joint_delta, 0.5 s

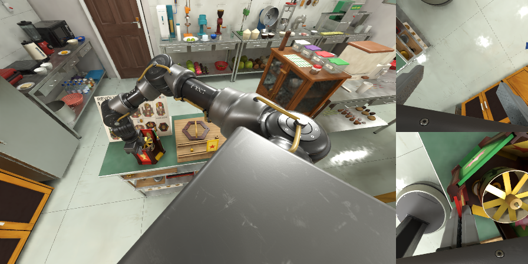R joints 90 10 -120 78 -61 6 -63, 568 -133 131, 0 0 -100, 67 -74 0, 3. L joints -31 140 37 100 -76 40 134, 483 409 498, 0 0 -100, 0 100 0, 110. Torso joints 917. Base. Head -49 51. Camera 100 -57 747, 41 -48 -78, -76 -65 0

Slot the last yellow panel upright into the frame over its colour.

R504501502502497502501513 B500500500
